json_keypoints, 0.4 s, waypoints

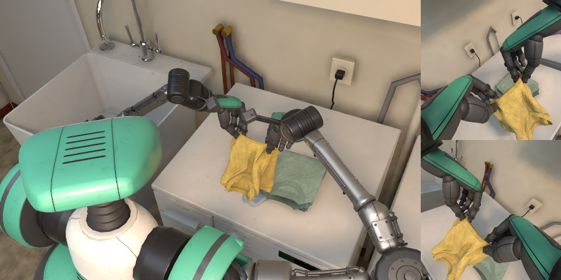R 460 -132 1068, -7 24 -97, 93 38 2, 1, tips 17 37 125, 22 54 127, 2 53 127, -12 47 122, -28 48 110. L 463 -37 1068, -7 -24 -97, -93 38 -3, 0, tips 18 -44 123, 28 -56 126, 5 -54 125, -13 -49 122, -27 -50 109. Base. Camera -197 -417 1831, 57 40 -71, 50 -86 -9
{"right": {"points": [468.6, -161.0, 1184.6, 449.8, -136.0, 1068.3, 469.5, -128.1, 1068.7], "thumb": [16.5, 37.4, 125.4], "index": [21.8, 54.1, 126.8], "middle": [1.8, 53.1, 126.9], "ring": [-12.5, 46.9, 122.0], "little": [-27.9, 48.4, 109.6]}, "left": {"points": [471.5, -7.6, 1183.8, 454.0, -33.0, 1067.4, 472.5, -40.6, 1068.0], "thumb": [17.9, -43.9, 122.6], "index": [27.7, -55.6, 126.1], "middle": [4.8, -54.1, 124.7], "ring": [-12.9, -48.9, 121.9], "little": [-27.3, -50.3, 109.1]}, "base": [0.0, 0.0, 0.000]}

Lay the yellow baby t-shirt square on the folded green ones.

{"right": {"points": [466.1, -234.7, 1183.8, 447.6, -209.7, 1067.5, 466.2, -202.1, 1067.9], "thumb": [19.6, 75.6, 106.2], "index": [19.0, 30.5, 115.9], "middle": [4.4, 40.9, 120.4], "ring": [-12.4, 46.5, 121.9]}, "left": {"points": [468.2, -80.4, 1182.9, 450.8, -106.1, 1066.5, 469.3, -113.6, 1067.2], "thumb": [19.6, -70.6, 107.9], "index": [19.5, -36.4, 117.1], "middle": [4.5, -45.9, 120.4], "ring": [-12.9, -48.8, 122.0], "little": [-27.0, -51.2, 109.1]}}
